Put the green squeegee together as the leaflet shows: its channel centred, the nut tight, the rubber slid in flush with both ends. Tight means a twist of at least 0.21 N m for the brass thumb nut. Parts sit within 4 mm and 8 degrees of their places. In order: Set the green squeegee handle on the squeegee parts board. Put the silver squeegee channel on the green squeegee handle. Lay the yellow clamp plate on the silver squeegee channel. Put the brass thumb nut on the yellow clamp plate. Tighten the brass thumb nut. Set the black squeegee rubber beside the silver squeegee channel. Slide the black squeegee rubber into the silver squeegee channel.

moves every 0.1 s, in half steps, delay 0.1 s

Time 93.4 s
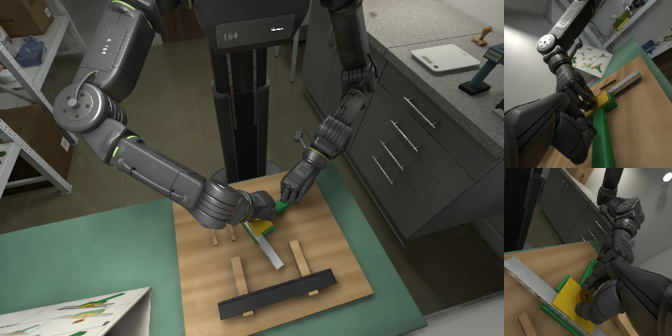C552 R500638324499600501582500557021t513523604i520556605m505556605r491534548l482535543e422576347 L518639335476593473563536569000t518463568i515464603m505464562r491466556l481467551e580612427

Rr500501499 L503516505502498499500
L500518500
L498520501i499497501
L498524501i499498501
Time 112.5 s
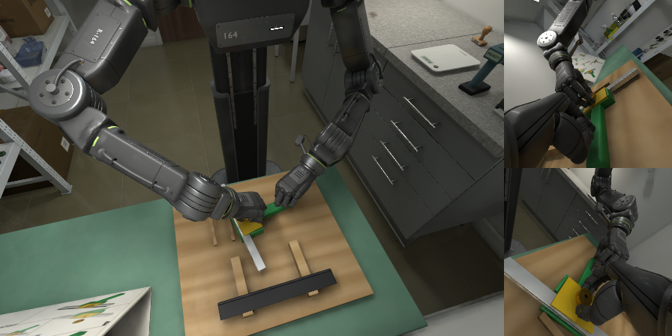C552 R494638324499600500594501534021t512522604i520556605m506555605r492534553l482533548e415571347 L514641334473593476570536561000t518463567i514457605m505464562r491466556l481467551e581610420

R500500500499580498500r500500498l500500498 Li500498500
R500500500499574498500 Li500499500
R500500500501570497500r500500498l500500498
R500500500501568497500
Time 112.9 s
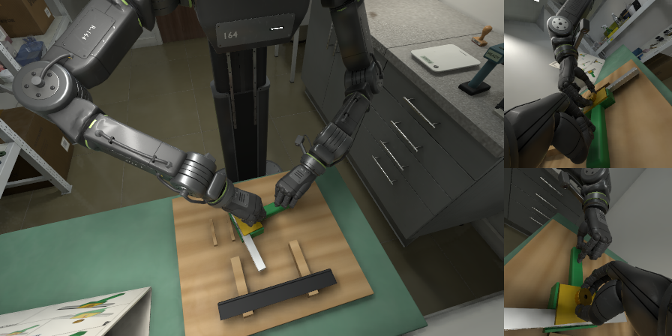C552 R494638324499600500599501487021t512522604i520556605m505555605r492533551l482533546e408569351 L514641334473593476570536561000t518463567i514457605m505464562r491466556l481467551e581610420

R500500500499570498500r500500498l500501498
R500500500500576500500
R500500500500584500500
R502500499500590500500r500501499l500501499e514550520
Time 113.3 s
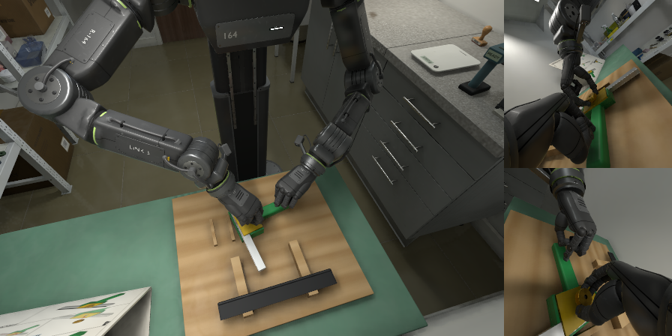C552 R494638324499600501585501447021t512522604i520556605m505555605r492533549l482534544e405573354 L514641334473593476570536561000t518463567i514457605m505464562r491466556l481467551e581610420

R502500499497596499500
R502500499497596499500
R502500499497572499500
R502500499498540501500r499501499
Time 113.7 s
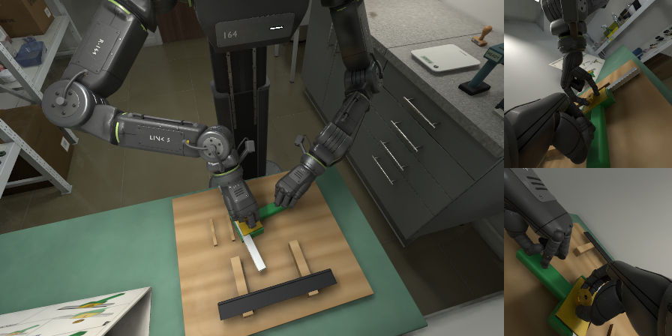C552 R494638324501600501545500411021t511522604i520555605m505555605r492534548l482535543e408582357 L514641334473593476570536561000t518463567i514457605m505464562r491466556l481467551e581610420

hold
R502500499501504502500
hold
Rt505515496m500494498r500501499
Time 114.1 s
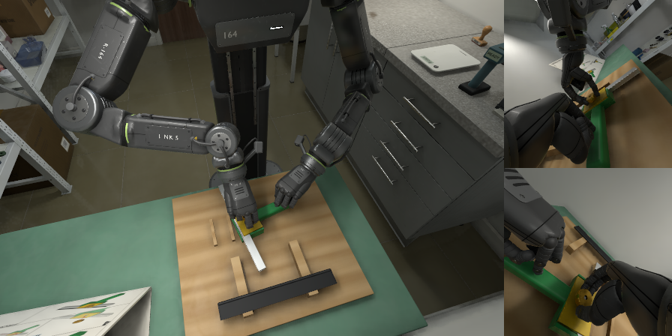C552 R494638324500600500534500406021t511521604i520555605m505554605r491535547l482535543e411585358 L514641334473593476570536561000t518463567i514457605m505464562r491466556l481467551e581610420

Rt504513496i499494498m500495498
R502498499500498500500t502506499i500497499m500498499r500501500 Li499498500
R502498499500494500500t499500500i500501500m500501500r500499500
R502498499501470502500t500499500
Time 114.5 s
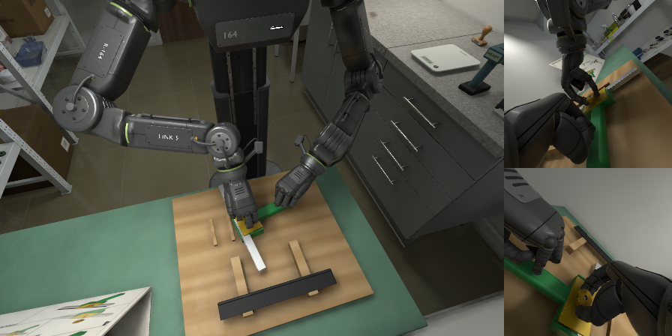C552 R494638324500600500535500406022t511521604i520556605m505555605r491536547l482535543e411585358 L514641334473593476570536561000t518463567i514457605m505464562r491466556l481467551e581610420

R500500500501440502500t500499500i500502500m500502500e471460489
R500500500501416502500t500498500i500503500m500502500
R497500499500406500500t500496500i500505500m500505500r500500501
R499498498501408497500t501496500i500505500m500506500r500498502l500499501
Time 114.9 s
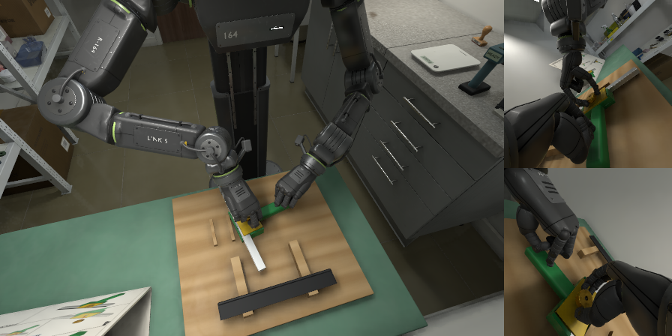C552 R495638325499600500565501424027t511518605i520558605m505557605r491535547l482535543e408580357 L514641334473593476570536561000t518463567i514457605m505464562r491466556l481467551e581610420

R498500497501414497500i500504500r500499505l500498504
R499500498502422499500t501499500r500500504l500499503
R498500497502430499500t501500500r500501505l501499505
R498498497502434499500 Li500498500
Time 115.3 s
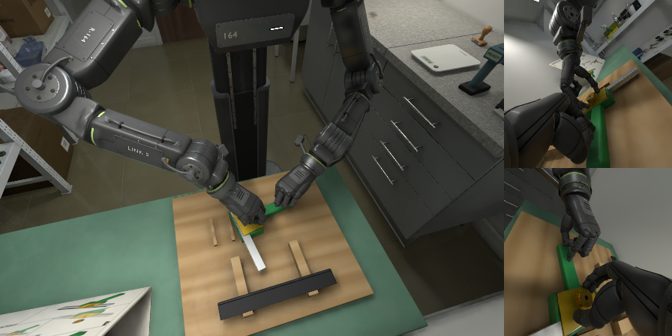C552 R494638325499600500594501465035t512515604i520563605m505563605r492534551l482534546e405571353 L514641334473593476570536561000t518463567i514457605m505464562r491466556l481467551e581610420

R501498497502434499500l501499502 Li500498500
R502498499502432499500r500500502l500500501 Li500498500
R502500499502430499500l500500501 Li500498500
R500500500502422499500 Li500498500
